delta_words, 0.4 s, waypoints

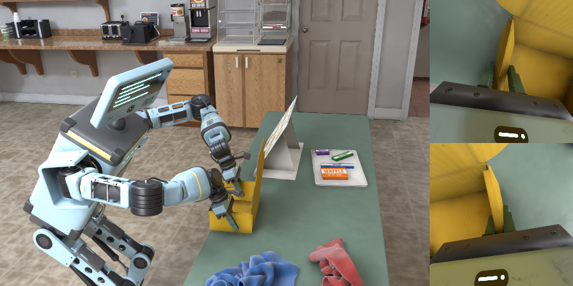R 33 924 1341, 42 90 -10, -21 -1 -98, 9. L 69 909 1560, 40 91 -13, -20 -5 -98, 28. Base. Camera 952, -2 40 92, 100 5 0

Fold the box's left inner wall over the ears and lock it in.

R right 1 down 4 away 2 ccw 1 close 3 L right 9 down 9 away 5 tipaway 2 tipright 1 close 10 B500500500
